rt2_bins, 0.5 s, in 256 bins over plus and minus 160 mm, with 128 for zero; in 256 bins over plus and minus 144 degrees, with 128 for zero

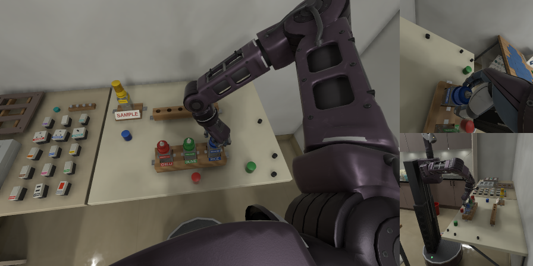R 387 -168 141, 13 17 -98, -61 -76 -21, 44, tips 12 11 104, 20 68 106, 5 67 105, -8 34 56, -18 33 50. Base. Head -19 58. Camera 117 -25 652, 51 -17 -84, -32 -95 0

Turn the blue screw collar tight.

0 128 128 128 128 128 135 116 128 128 128 128 128 128 128 128 128 128 128 128 128 128 128 128 128 128 128 128
